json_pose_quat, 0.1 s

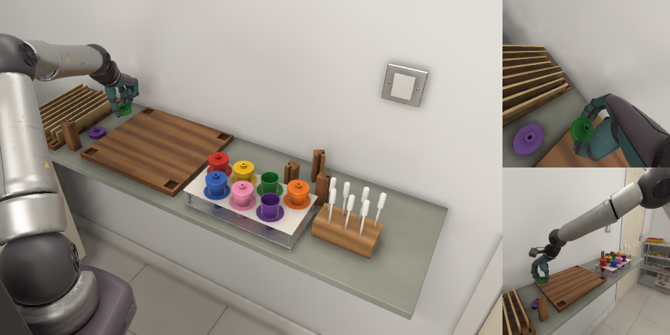R 728 210 76, 1 0 -100, 100 6 1, 45, tips 15 15 125, 24 75 125, 6 75 125, -10 40 61, -21 39 55. Base. Camera -289 -422 762, 76 18 -63, 23 -97 -1
{"arm": {"position": [0.728, 0.210, 0.076], "rotation": [0.004, 0.687, 0.726, 0.002], "gripper": 0.045, "thumb": [0.015, 0.015, 0.125], "index": [0.024, 0.075, 0.125], "middle": [0.006, 0.075, 0.125], "ring": [-0.010, 0.040, 0.061], "little": [-0.021, 0.039, 0.055]}, "base": [0.000, 0.000, 0.000]}

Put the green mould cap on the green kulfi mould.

{"arm": {"position": [0.696, 0.148, 0.089], "rotation": [0.002, 0.706, 0.708, -0.003], "gripper": 0.030, "thumb": [0.016, 0.025, 0.124], "index": [0.024, 0.069, 0.125], "middle": [0.006, 0.071, 0.124], "ring": [-0.010, 0.040, 0.059], "little": [-0.021, 0.040, 0.054]}}
